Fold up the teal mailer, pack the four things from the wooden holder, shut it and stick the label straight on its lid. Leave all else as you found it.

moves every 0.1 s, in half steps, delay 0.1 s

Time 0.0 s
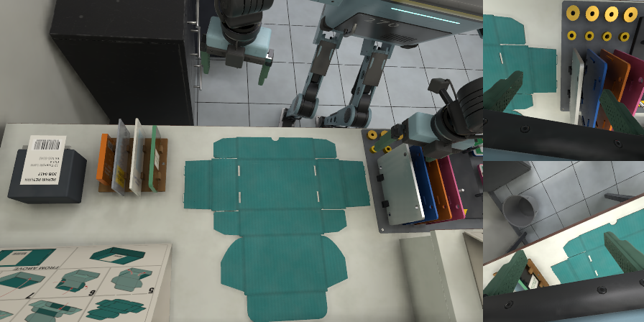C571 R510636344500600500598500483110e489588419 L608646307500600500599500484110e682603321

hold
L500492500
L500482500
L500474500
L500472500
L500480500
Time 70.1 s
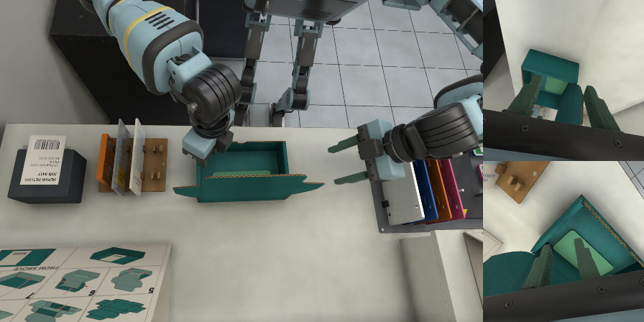C571 R493654302497599487558513581031e448604369 L567647298450587498512504401060e655611346

R393498507509572493500
R393502509509572493500e467506531
R397502509507570493497e471502528
R415502509506558495500e478504524
R437504507506544497500e487506515
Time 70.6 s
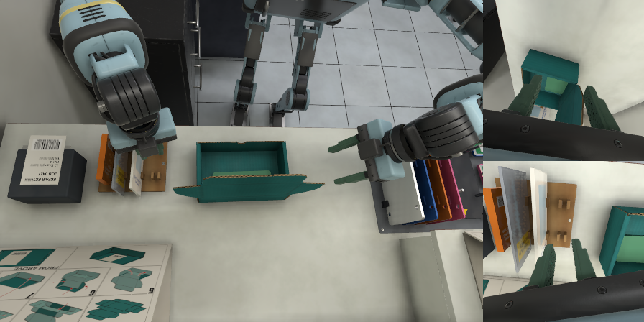C571 R464654304498600497597502525025e438605377 L567647298450586498512504401060e655611346

R466502503502524498500e494502505
hold
hold
hold
hold
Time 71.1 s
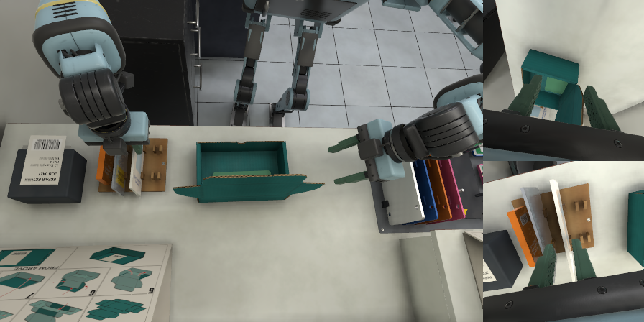C571 R455654306500600500600500505025e436606379 L567647298450587498512504401060e655611346

hold
R502520502500502500500
R504540502500504500500
R502542502
R502530502500502500500
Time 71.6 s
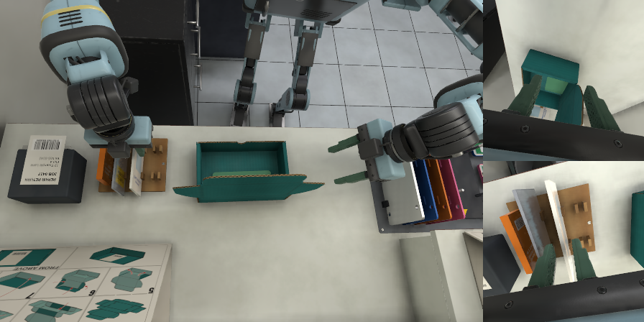C571 R456660306500600500600500503025e436608379 L567647298450587498512504401060e655611346

R502516502
hold
hold
R500500500500500500494
hold
hold
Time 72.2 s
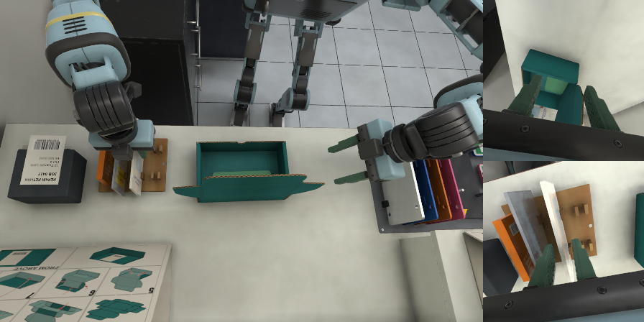C571 R456663306500600500600500502020e435610380 L567647298450587498512504401060e655611346

R500500500500500500494
hold
R500500500500500500496
hold
R500500500500500500497
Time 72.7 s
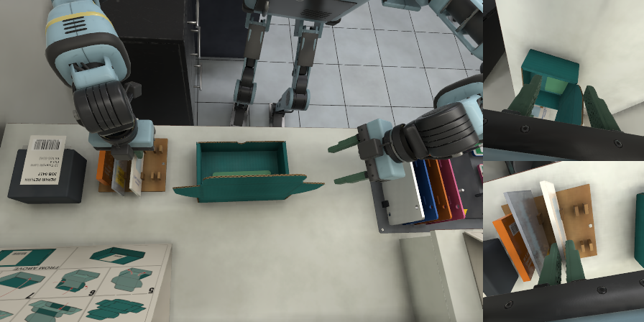C571 R456663306500600500600500502008e435610380 L567647298450587498512504401060e655611346

hold
hold
hold
R500500500500500500497
hold
hold
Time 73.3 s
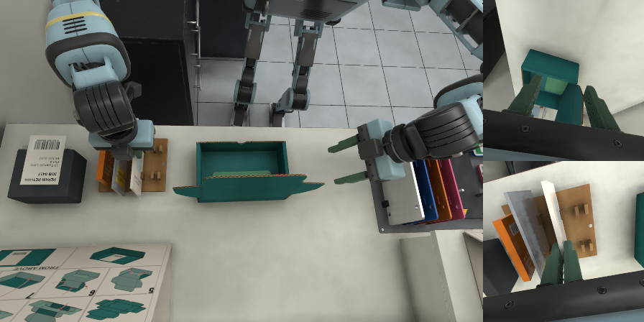C571 R456663306500600500600500502004e435610380 L567647298450587498512504401060e655611346

R500476500500500500504
R502452500
R518434502e510466497
R538430503500496502500
R564442504498472504500
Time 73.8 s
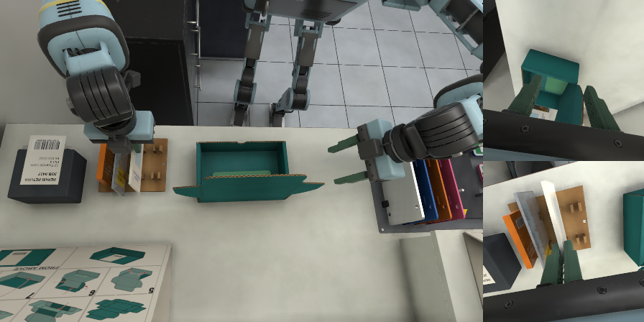C571 R458652306500600500600500503004e436606379 L567647298450587498512504401060e655611346

R584466505494446505500
R592480504491432507500
R594486502491426509500e524484482
R597494498493424509500e530486477
R595500494493424509500e535494471
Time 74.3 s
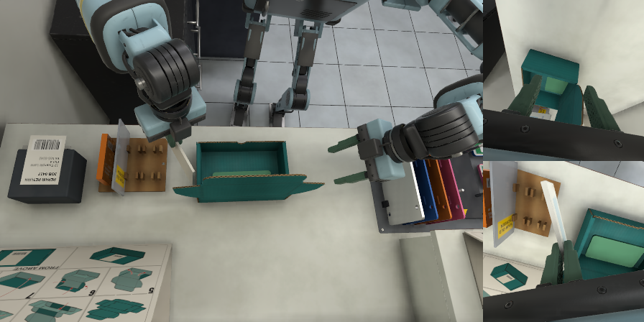C571 R482643307495599491583509556004e442600375 L567647298450587498512504401060e655611346

R594504484491424507500e537500469
R592506478491424507500e543500466
R591508474491424509500e547500466
R589506472491426507500e549504466
R573506474492438505500e540504473
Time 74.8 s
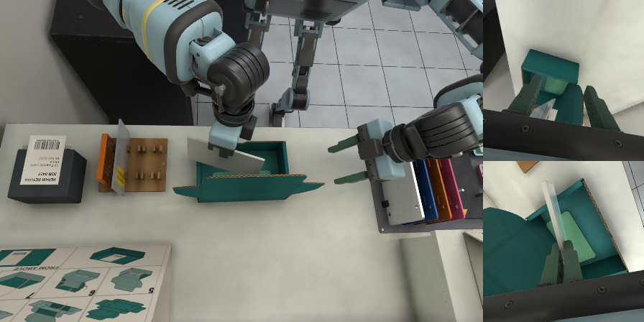C571 R508645301498598480523520595004e454599366 L567647298450587498512504401060e655611346

R554504481494454505500
R527502490496476504500
R508500497
hold
hold
R499528492484500499500
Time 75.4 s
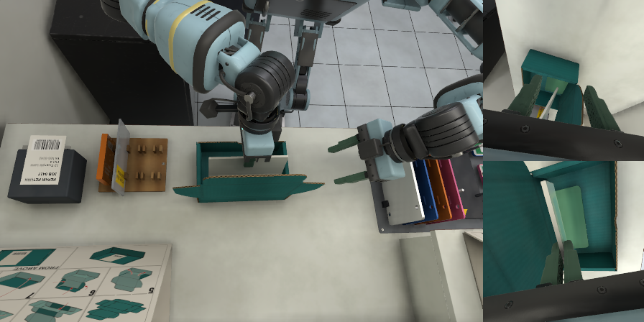C571 R518646298501597476494524597004e461600362 L567647298450587498512504401060e655611346

R501556484470498497500
R501568488464498495500
R500564496464498495500
R502554502470496497500e469526513
R502540504478498498521
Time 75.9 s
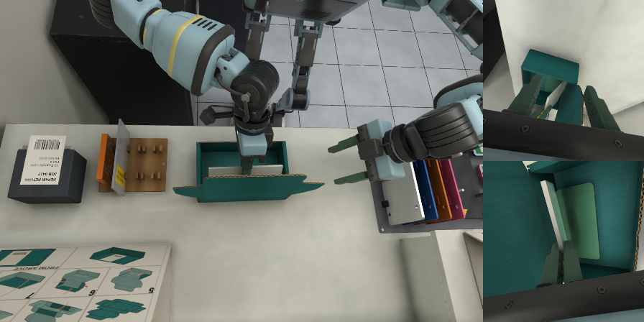C571 R518659295503588452495548588004e453608364 L567647298450586498512504401060e655611346

R502520502488500499500
R500506498496500500522
R500500498502500500500
R498504500506500501500
R499518512508500501500
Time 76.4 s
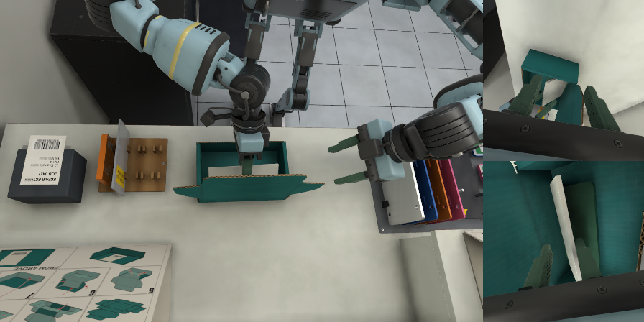C571 R518665295504582443494557582033e451611365 L567647298450586498512504401060e655611346

R498534522512500501500
R498548526520500502500
R498552524526500502500
R496534520526500502500
R496512518526500502500
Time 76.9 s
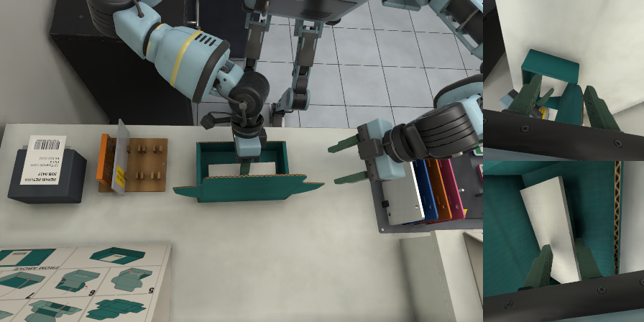C571 R518674300503590457493544590033e452614364 L567647298450587498512504401060e655611346

R498498520528500502500
R500494522526500502500
R501496514516500501500
R500498504
hold
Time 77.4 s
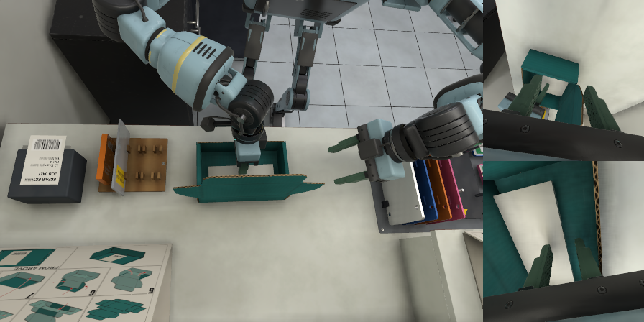C571 R517675306502597478493522597033e455613362 L567647298450587498512504401060e655611346

hold
R496458504e495472506
R490418505500504500497e491452513
R464414499502524498500
R435434490506546497500
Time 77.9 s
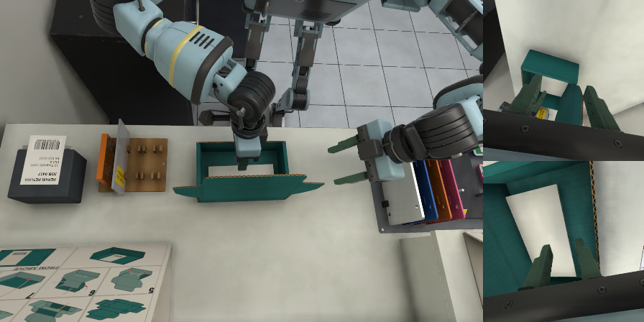C571 R515663306501597478496522597030e453606365 L567647298450586498512504401060e655611346

R415458483506558495500
R406472478507564493500
R401482481507564493500e472494524
R401488489506564495497e472492526
R398494497506564495500e472498524
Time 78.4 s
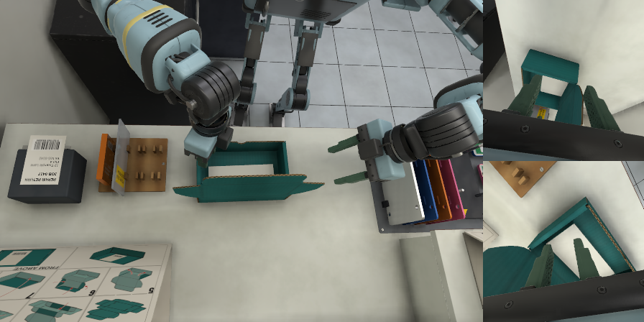C571 R493654302497599485546515588030e447604370 L567647298450586498512504401060e655611346

R397500503509564493500
R397502505509564493500
R399502507506562495500
R399502507506564495500
R403502508506562495497e482500521
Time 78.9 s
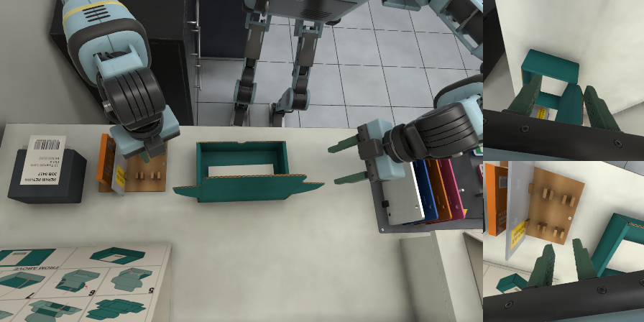C571 R465654303497600494589505545027e438606377 L567647298450586498512504401060e655611346

R419502507506550497500
R439500505504536496500
R468502501502520498500
R490502501
R500500500
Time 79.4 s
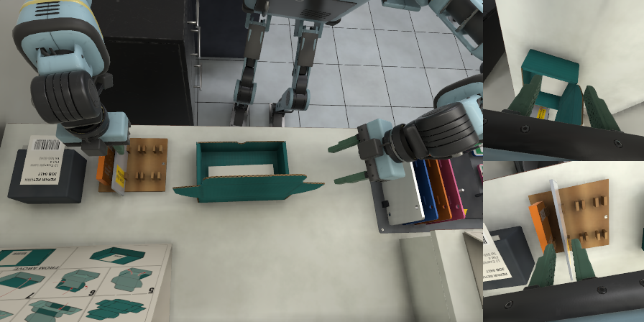C571 R446654305500600500600499505024e435607380 L567647298450587498512504401060e655611346

hold
R500504500
R502522502500504500500
R504538504500506500500
R504538504500504500500
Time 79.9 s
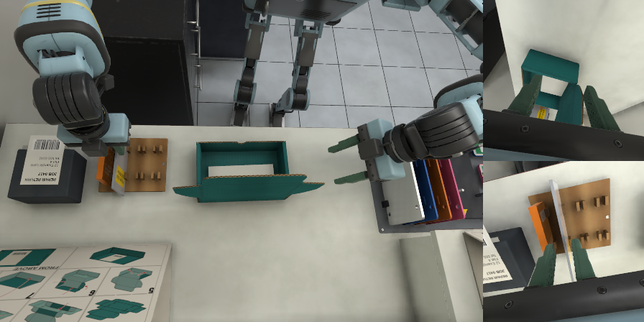C571 R446658305500600500600500503024e435609381 L567647298450586498512504401060e655611346

R502530502500502500500
R502516500
hold
hold
R500500500500500500494
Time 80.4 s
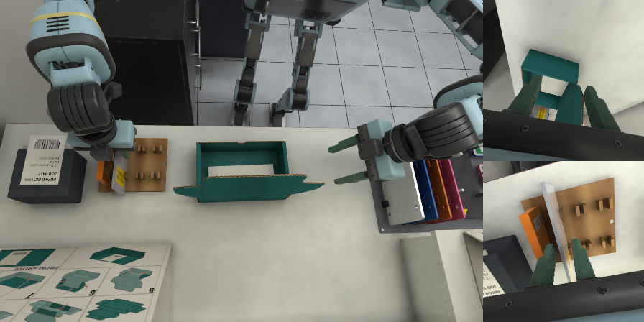C571 R446663306500600500600500502024e434610381 L567647298450587498512504401060e655611346

hold
R500500500500500500494
R500500500500500500494
hold
R500500500500500500496
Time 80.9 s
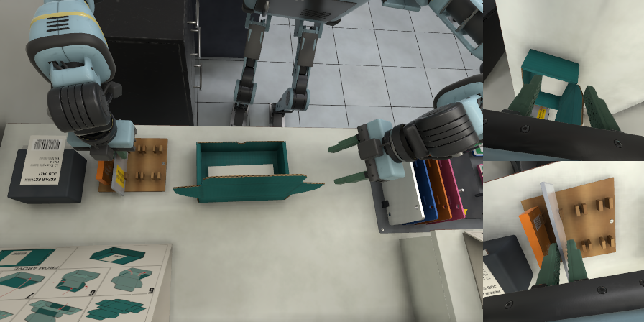C571 R446663306500600500600500502012e434610381 L567647298450587498512504401060e655611346

hold
R500500500500500500497
hold
hold
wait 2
R500474500500500500504
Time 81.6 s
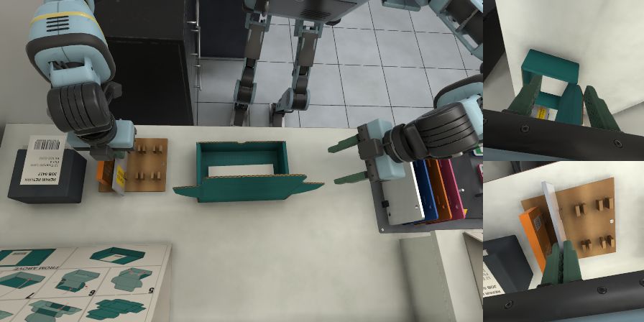C571 R446663306500600500600500502003e434610381 L567647298450587498512504401060e655611346

R504448500e506474499
R526430500e512462495
R552430503500496500500e515466493
R580448503496472504500
R598472503493446507500
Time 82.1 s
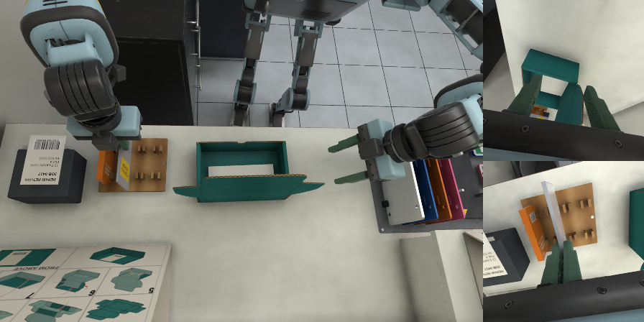C571 R454648306500600499600500506003e436604380 L567647298450586497512504401060e655611346

R606484503493432507500
R606486503493426507500e524486480
R606492501491422509500e528486476
R607496497491422507500e532488473
R607502489491422507500
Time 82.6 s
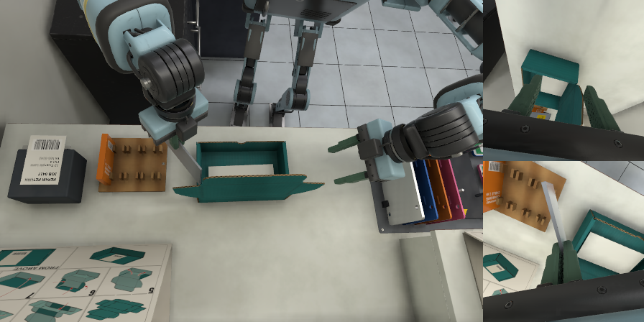C571 R484644306495599489573511567003e442600375 L567647298450587498512504401060e655611346

R606506481491422509500
R603508473491424509500
R599506469491426507500e555500463
R583506473494436505500
R560504481494454505500
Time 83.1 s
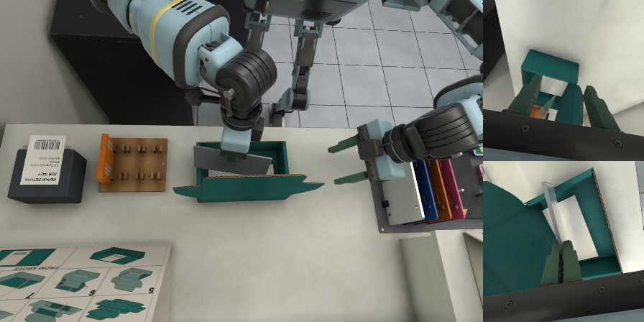C571 R512646299499598478509522597003e456600365 L567647298450587498512504401060e655611346

R531502489496476502500
R508500497498492500500
R500500500
hold
R500504498498500500500
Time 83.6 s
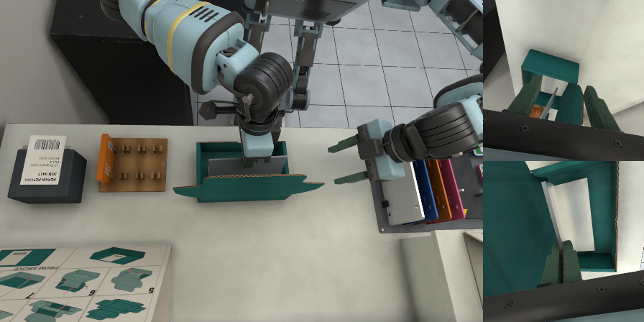C571 R518646297502597476493524597003e461600362 L567647298450587498512504401060e655611346

R499526492484500499500
R499550486470500497500
R501562488464500497500e463530515
R503560494464500495500e465530515
R502550500470498495500e471528512
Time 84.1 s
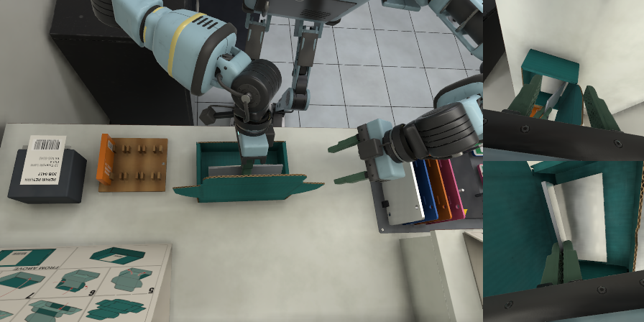C571 R518657295502589455494545589003e455605364 L567647298450586498512504401060e655611346

R502536504478498498521
R500518502488500499500
R500506500498500500524
R500500498502500500500
R500504500504500500500
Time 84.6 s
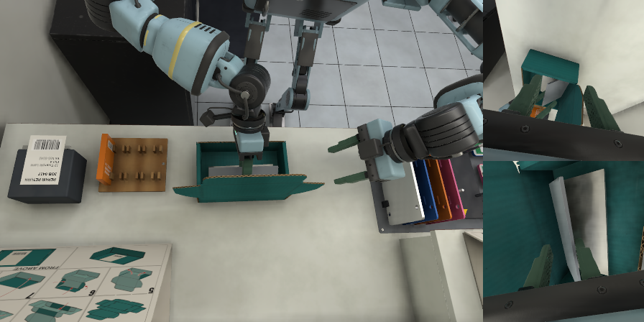C571 R518664295504582443494557582033e451610366 L567647298450586498512504401060e655611346

R499518512508500501500
R498534522514500501500
R498546524520500502500
R498548522524500502500
R496532520526500502500
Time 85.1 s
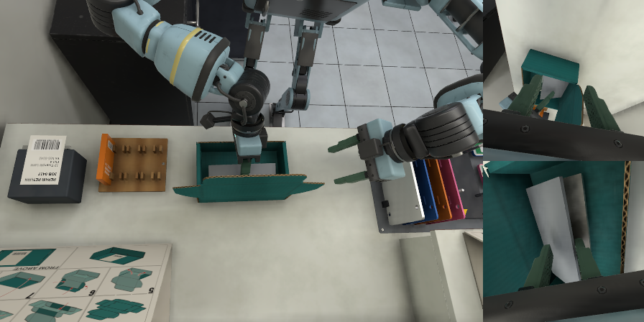C571 R518672299503589454493546589033e451613365 L567647298450587498512504401060e655611346

R496510520528500502500
R498498522528502502500
R500494520526500502500e517484491
R501496512516500501500e510488495
R500498504
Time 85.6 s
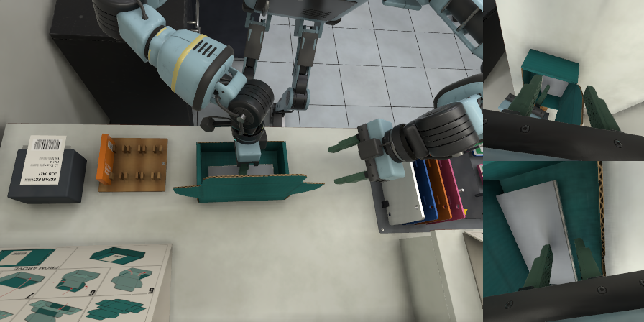C571 R517674305502597477493523597033e455612363 L567647298450586497512504401060e655611346

hold
hold
R496458504
R488420505500502500500
R462420499502518498500
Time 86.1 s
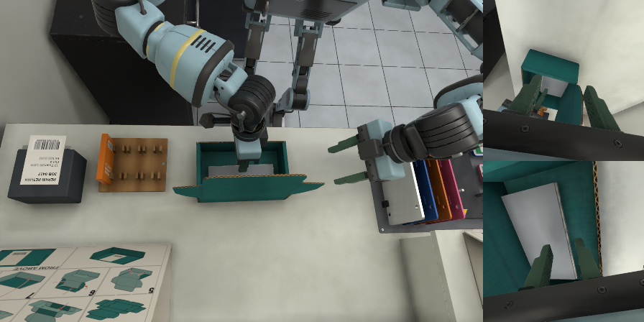C571 R517667305502597478493522597033e455610363 L567647298450587498512504401060e655611346

R433442490504534496500
R413460482504546496500e470482525
R407474482506554495500e472484526
R405486486506556495500
R403494489506556495500
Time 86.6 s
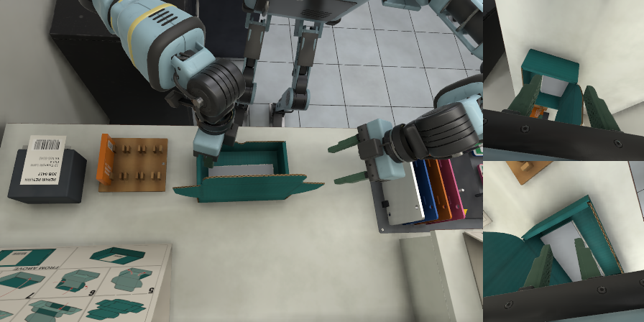C571 R496655303498598483532517593033e448604369 L567648298450587498512504401060e655611346

R400498493506558495500
R402508499506556495500
R401512503506556495500e471502528
R401512505506556495500
R403512506506556495500
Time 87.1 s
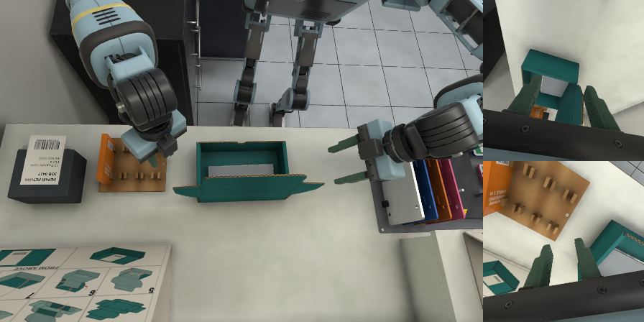C571 R466656302497600492580508559033e438606377 L567647298450586497512504401060e655611346

R403516506506556495500
R401512503506556497500
R405512504506554497500
R421512505504546496500e493504507
R442508503502534496500e496502504
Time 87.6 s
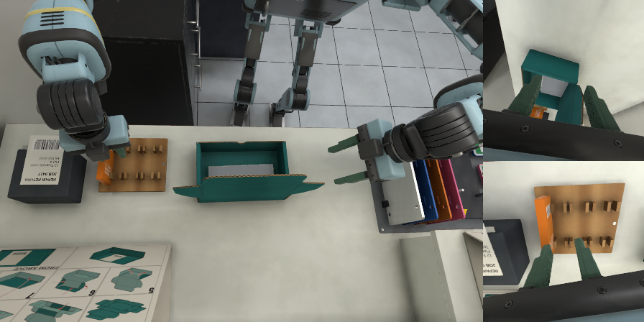C571 R442660304499600499599501516033e435609380 L567647298450587498512504401060e655611346

R468502501502518498500
hold
R500502500500500502500
hold
hold
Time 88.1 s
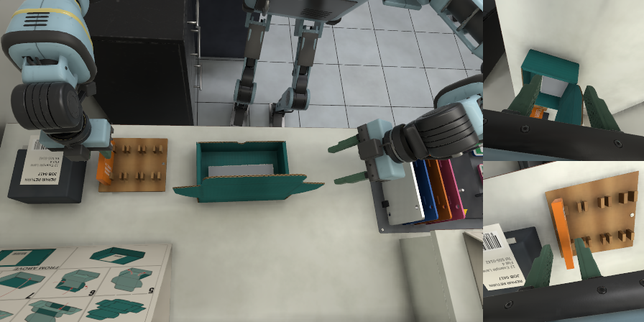C571 R436661305500600500600500504033e434610381 L567647298450586498512504401060e655611346

R502520502500502500500
R504540504500504500500
R504542504500504500500
R502530504
R502514502500502500500
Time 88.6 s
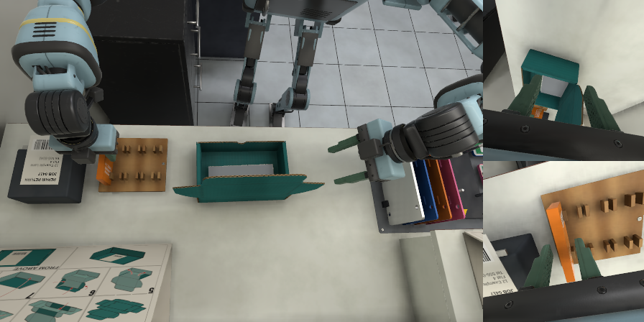C571 R437668305500600500600500502033e433612382 L567647298450587498512504401060e655611346

hold
hold
R500502500500500500494
hold
R500500500500500500494
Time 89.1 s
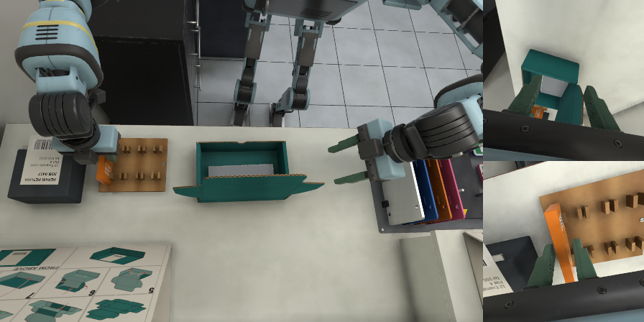C571 R437669306500600500600500501027e433613382 L567647298450587498512504401060e655611346

hold
R500498500500500500494
hold
R500500500500500500495
hold
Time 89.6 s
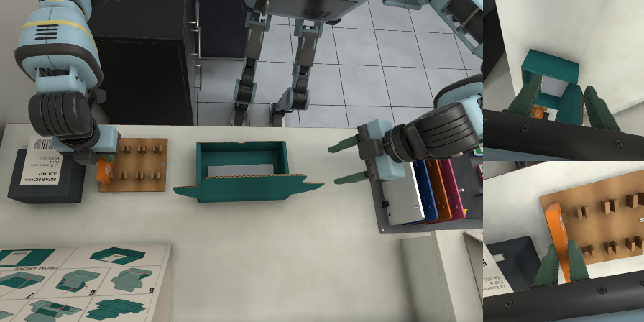C571 R437669306500600500600500501013e433613382 L567647298450587498512504401060e655611346

hold
R500500500500500500496
R500500500500500500496
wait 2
R500476500
R504450500e504474500 Le502500500
R524434500e506468501
R550430502500498500500e508470497 Le500508498
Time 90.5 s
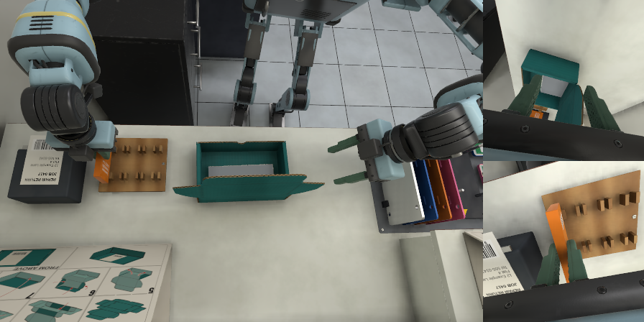C571 R437662306500600500600500501012e433610382 L567648298450587498512505401060e655611346

R578450501498482502500e510474495
R596478504496464504500e509486493
R602486503494448505500e511490489
R604488503494438505500e515490485
R604490503493434507500e520488482
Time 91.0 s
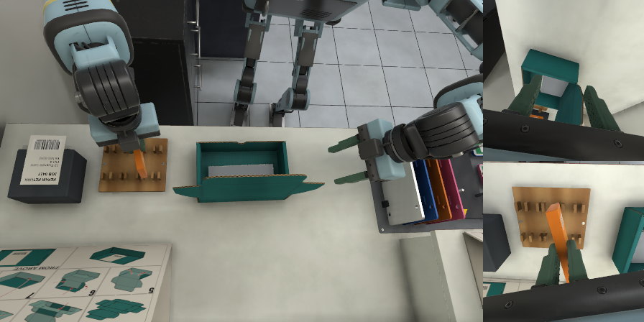C571 R461652306497600495595505532012e436605380 L567647298450587498512504401060e655611346

R604490503493432507500e524488478
R604494501493430507500e528490474
R603498497493432507500
R604502487491432507500
R602506481492432505500
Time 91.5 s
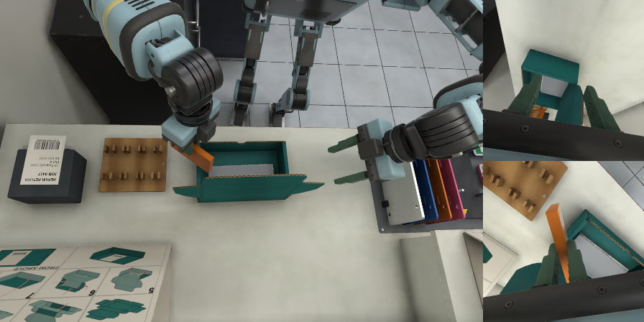C571 R490650305495599485555515582012e443602373 L567647298450587498512504401060e655612346

R601508475494432505500e552500460
R595506470491434507500e558494461
R581506473491446507500
R558506481496460504500
R531502489498478502500
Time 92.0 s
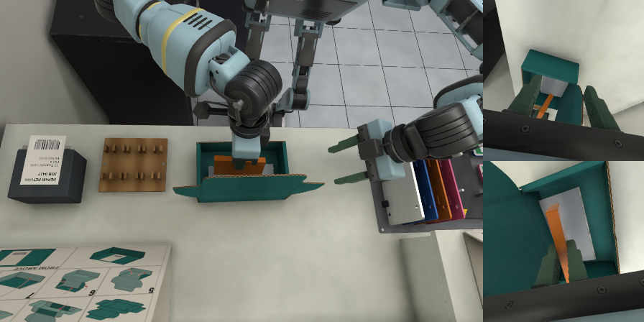C571 R516652298500597477499523597012e457602363 L567647298450587498512504401060e655612346

hold
hold
hold
R499538488474500498500
R502572476450500496500
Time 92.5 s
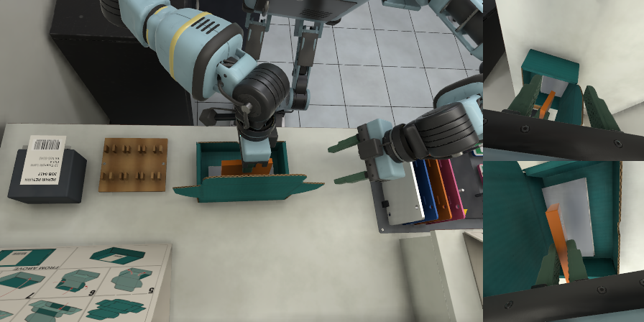C571 R518653297501596473493527596012e460603361 L567647298450586498512504401060e655611346

R502572480450498494500
R503552486462498495521e471532514
R505528494480498496500e490512505
R502506498e494504503
hold
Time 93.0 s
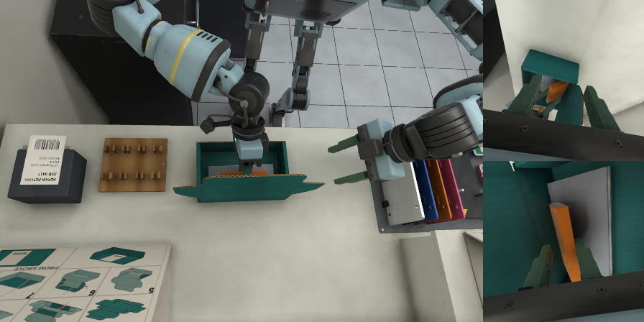C571 R518667292504582443494557582033e452611364 L567647298450587498512504401060e655612346

R500500498500500500507
R500500496502500500500
R501502494504500500500
R500512502508500501500
R499524510514500501500
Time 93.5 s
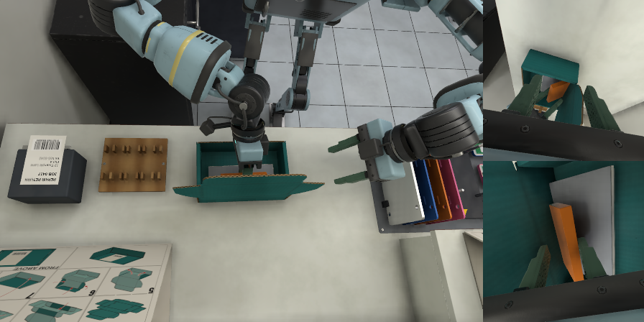C571 R518667292504583445494555583040e452611364 L567647298450587498512504401060e655612346

R497528512520502502500
R499526510524502502500
R499518512526500502500
R497506516528500504500
R496502520528500504500
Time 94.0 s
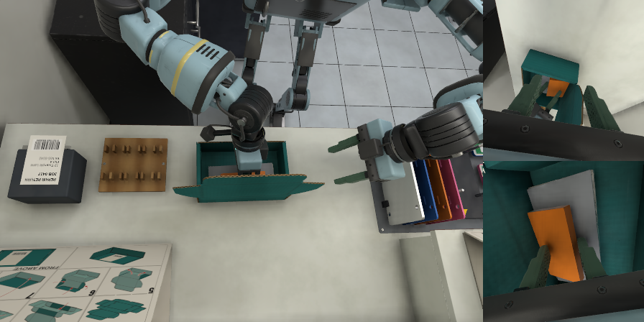C571 R518673295503593464493536593040e456613362 L567647298450587498512504401060e655612346

R500496520524500502500
R499496514514500501500
R499498506506500501500
hold
hold
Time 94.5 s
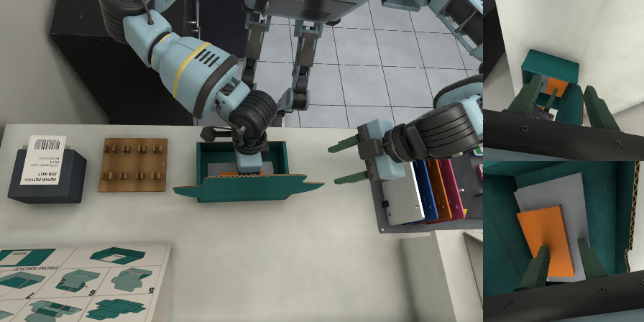C571 R518673299502598478493522597040e459612360 L567647298450587498512504401060e655612346

R490460517503506492503e481476514 Le500500500
R475422532507512485506
R446420525510512483500
R419444511512512483503
R402460497512512481500
